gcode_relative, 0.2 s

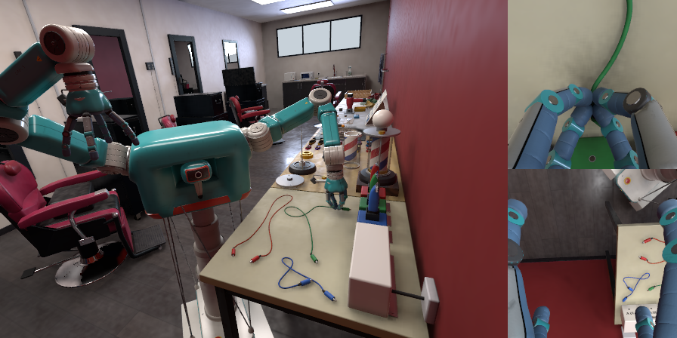R 365 -205 439, 0 0 -100, 0 100 0, 126, tips 0 -73 123, 72 0 123, 0 72 123, -72 0 123. L 260 510 33, 6 6 -100, -100 5 -6, 5, tips 0 9 123, 9 0 123, 0 -9 123, -9 0 123. Base. Camera 1017 -28 574, -90 25 -37, 30 95 -9

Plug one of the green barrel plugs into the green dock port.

T2 G91 G1 X-3.2 Y-3.7 Z-8.6 A-1.2 B1.4 C0.0 S1.0
